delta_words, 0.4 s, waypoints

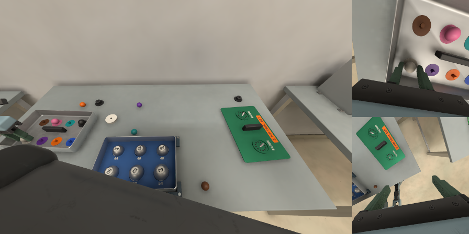R 461 138 105, 0 100 0, 97 0 -25, 110. L -641 439 241, 0 100 0, 100 0 -1, 36. Base. Camera 1288, 0 78 63, 100 0 0

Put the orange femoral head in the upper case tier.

R right 0 L up 13 B500500500
